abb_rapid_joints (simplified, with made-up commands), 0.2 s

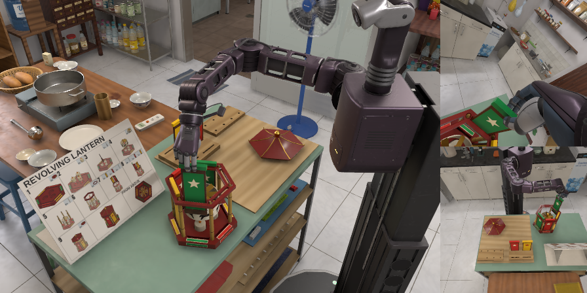R joints 96 27 -95 89 109 -53 -26, 509 38 334, 3 0 -100, 11 99 0, 8, tips 13 26 104, 20 47 105, 5 47 105, -8 34 53, -17 31 49. Torso joints 780. Base. Camera 405 853 1049, 3 -78 -62, -100 -3 0
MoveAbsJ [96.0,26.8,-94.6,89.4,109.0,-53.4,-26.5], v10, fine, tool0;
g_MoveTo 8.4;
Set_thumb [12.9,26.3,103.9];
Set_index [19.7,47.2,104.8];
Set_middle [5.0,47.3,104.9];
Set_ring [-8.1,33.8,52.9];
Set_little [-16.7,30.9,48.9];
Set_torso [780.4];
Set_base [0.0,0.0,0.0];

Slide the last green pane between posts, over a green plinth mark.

MoveAbsJ [91.1,26.7,-97.5,89.7,105.4,-48.3,-27.6], v300, fine, tool0;
g_MoveTo 0.0;
Set_thumb [13.7,32.4,102.2];
Set_index [19.0,43.5,103.4];
Set_middle [4.7,44.5,103.4];
Set_ring [-8.2,33.9,53.1];
Set_little [-16.8,31.6,48.5];
